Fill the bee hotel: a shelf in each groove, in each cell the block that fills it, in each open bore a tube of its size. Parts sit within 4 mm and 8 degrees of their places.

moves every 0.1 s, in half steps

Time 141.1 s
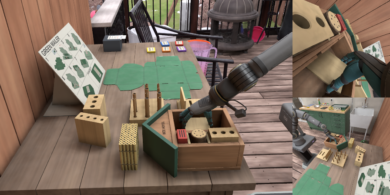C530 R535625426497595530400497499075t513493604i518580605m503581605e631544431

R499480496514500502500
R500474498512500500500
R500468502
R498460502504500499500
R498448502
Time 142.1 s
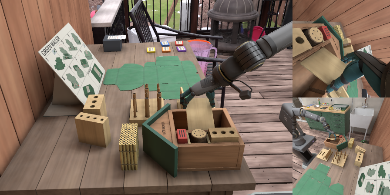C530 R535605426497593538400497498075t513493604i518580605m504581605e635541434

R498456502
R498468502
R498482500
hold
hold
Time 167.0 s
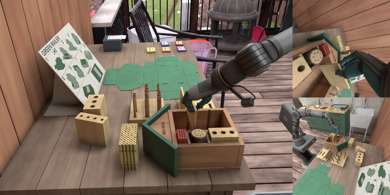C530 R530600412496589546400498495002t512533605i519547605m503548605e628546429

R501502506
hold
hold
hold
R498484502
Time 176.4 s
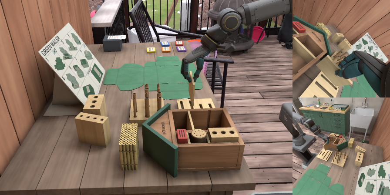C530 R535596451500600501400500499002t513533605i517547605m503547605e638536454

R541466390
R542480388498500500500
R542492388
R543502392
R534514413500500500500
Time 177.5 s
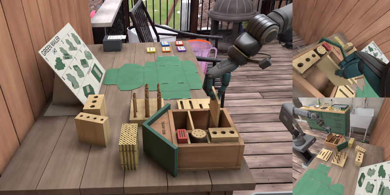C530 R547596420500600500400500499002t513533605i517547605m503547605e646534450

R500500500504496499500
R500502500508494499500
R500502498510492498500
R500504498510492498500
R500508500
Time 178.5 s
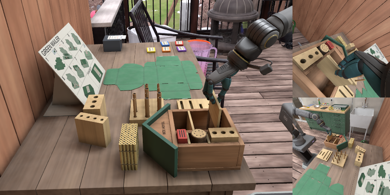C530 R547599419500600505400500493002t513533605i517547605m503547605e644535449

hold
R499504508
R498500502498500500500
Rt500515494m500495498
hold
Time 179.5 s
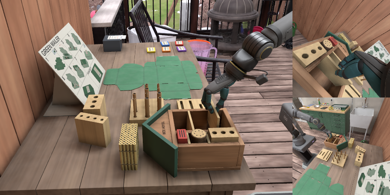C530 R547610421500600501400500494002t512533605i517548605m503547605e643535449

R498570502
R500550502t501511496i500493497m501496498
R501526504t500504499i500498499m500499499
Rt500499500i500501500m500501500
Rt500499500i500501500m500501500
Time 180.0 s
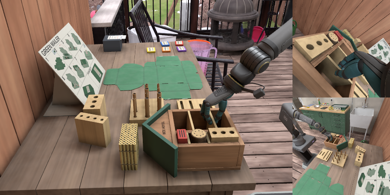C530 R547618421500600500400500493004t513532605i517549605m503548605e640536448

Rt500498500i500502500m500502500
Rt500498500i500502500m500502500
Rt500495500i500505500m500504500
Ri500503500
Ri500501500
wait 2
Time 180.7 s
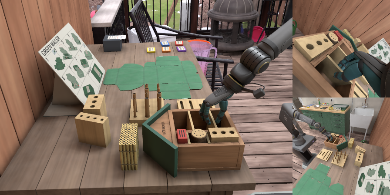C530 R547618421500600500400500493015t512526605i517553605m503553605e640536448

hold
R498476500
R498452498t500498500i500502500m500501500
R496438488t500493500i500507500m500507500
R493442473500502498500t500487500i500513500m500512500
R488452441500504498500t500484500i500516500m500515500
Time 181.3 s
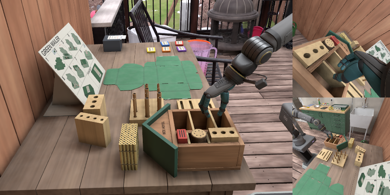C530 R547611420500600500400500494023t512522605i517557605m503557605e642535448

R481464412500506500500t500482499i500517500m500517500
R478474392500506500500
R477482386498506500500
R477492386498506500500
R478502392498506500500
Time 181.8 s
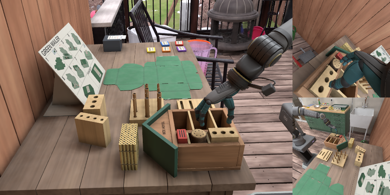C530 R542604397501600500400501498062t512502604i518576605m503576606e633540440

R484512414500506502500
R488520439
R495516468
R496508488498500500500
hold
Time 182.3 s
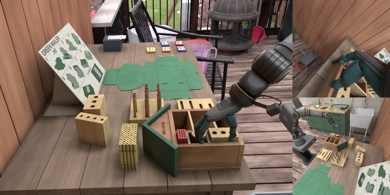C530 R540607383500600500400500501062t512502604i518576605m503576606e627545433

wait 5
R501498504
hold
hold
hold
hold
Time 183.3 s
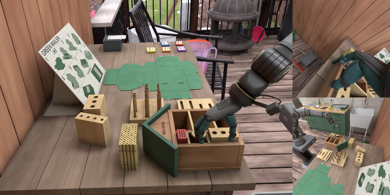C530 R540606384500600500400500501062t512502604i518576605m503576606e628545433

B506498500
B518494500
B530489500
B541484501
B549481501
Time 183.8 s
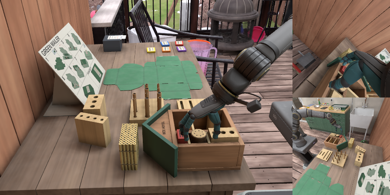C530 R528606388500600500400500501062t512502604i518576605m503576606e616545437

B555480500
B559479500
B559478501
B555479501
B549482500
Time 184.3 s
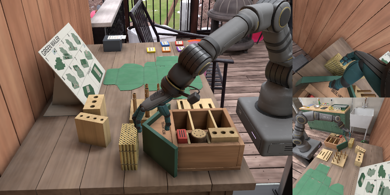C530 R497607399501600500400501501062t512502604i518576605m503576606e585545448

B542485500
B531489500
B519493500
hold
hold
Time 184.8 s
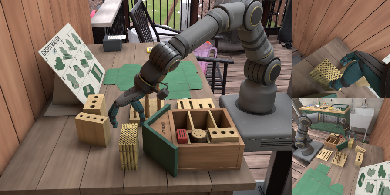C530 R483607404501600500400501501062t512502604i518576605m503576606e571545453

hold
R498500502
hold
hold
hold
R498522502
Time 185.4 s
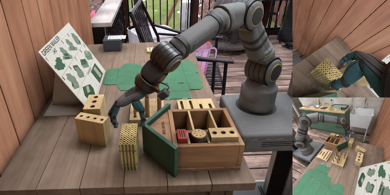C530 R483607404500600500400500501062t512502604i518576605m503576606e571545453

R496544503500502500500
R494554503
R494548503
R496530503
R498514502500500502500
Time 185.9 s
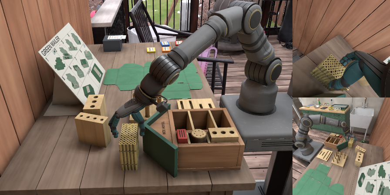C530 R482616404501600500400501502062t512502604i518576605m503576606e569547451

R500502502
Rt500505500i500497500m501497500
Rt500507500i500495500m501495500
Ri500495500m500495500
Rt500506500i500495500m500495500
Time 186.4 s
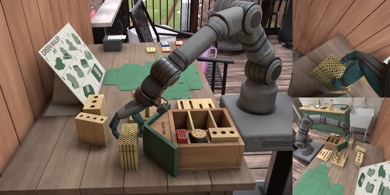C530 R482616404500600500400500502052t512507604i518572605m504572606e569547451

Rt500505500i500495500m500495500
Rt500505500i500495500m500495500
Rt500499500i500498500m500498500
Rt501509499i500495499m500498499
Rt501519498i500490499m500495499
Rt502526495i500485498m500492498
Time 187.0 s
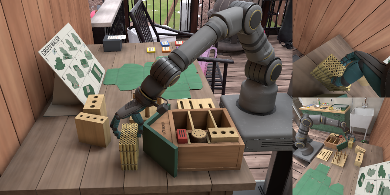C530 R482616404500600500400500502044t513511604i518567605m504568605e569547451

hold
Rt502525494i499483497m500489498
hold
hold
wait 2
R500468502
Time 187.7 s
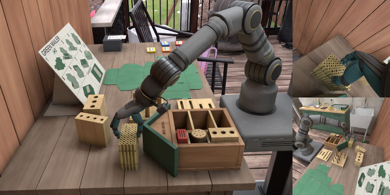C530 R482616404500600500400500502042t513513604i517567605m503568605e569547451

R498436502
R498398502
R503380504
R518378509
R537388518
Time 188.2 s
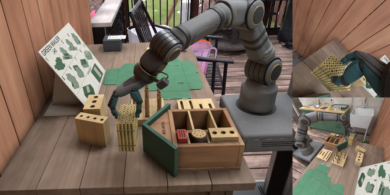C530 R483597404500600500400500502042t513513604i517567605m503568605e572544454

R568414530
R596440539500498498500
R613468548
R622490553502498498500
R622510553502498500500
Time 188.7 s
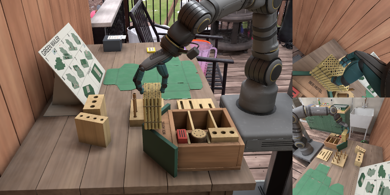C530 R503584412500600500400500501041t513513604i517567605m503567605e590535465

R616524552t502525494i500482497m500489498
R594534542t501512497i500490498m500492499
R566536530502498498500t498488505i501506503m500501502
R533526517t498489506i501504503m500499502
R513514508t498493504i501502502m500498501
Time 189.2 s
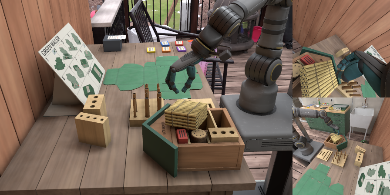C530 R522590420499600500400499499013t513529603i517553605m503556605e606533475

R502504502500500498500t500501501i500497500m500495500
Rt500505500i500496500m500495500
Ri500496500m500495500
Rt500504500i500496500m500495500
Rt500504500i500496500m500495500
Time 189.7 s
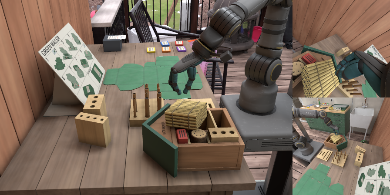C530 R522590420500600500400500499005t513532604i518549605m503549605e606533476

Rt500504500i500496500m500495500
R500500502500496500500t500494500i500504500m500504500
R500498502501488496500t500487500i500511500m500512500
R502496500503478491500t500482500i500516500m500513500
R504494499504468485500t500481500i500518500m500514500
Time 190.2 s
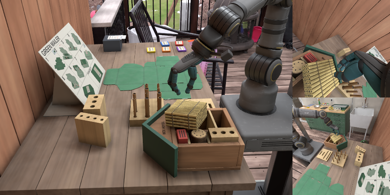C530 R523590420502600501400502493019t513524605i518556605m503555605e606533476

R506494497503462483500t500481500i500518500m500516500
R506496497505458483500t500484500i500515500m500517500
R506496497505458483500m500513500
R506496497508456485500m500507500
R506494497510456484500
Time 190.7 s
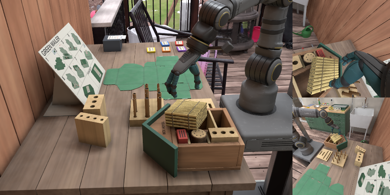C530 R525589419513599508408515464061t513503605i518576605m503576605e604533476

R505494495510456484500
R505496495512458486500
R507496495512458486500
R508496497514458488500
R508496497514456488500
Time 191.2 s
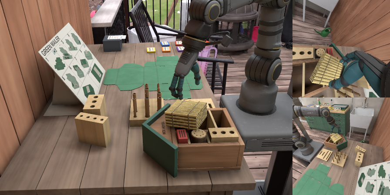C530 R527588419519596522427529438062t513502605i518576605m503577605e599533472

R507496495515456490500
R509496494515456490500
R509496494515458492500
R510498496517458491500
R510498496517458493500
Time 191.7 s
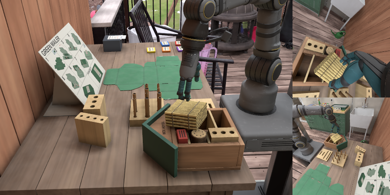C530 R529587418515591539453541422062t513502605i518576605m503577605e594534468

R510498496517458495500
R510498496517458495500
R512498496518458497500
R512498496518456497500
R512498496518456499500
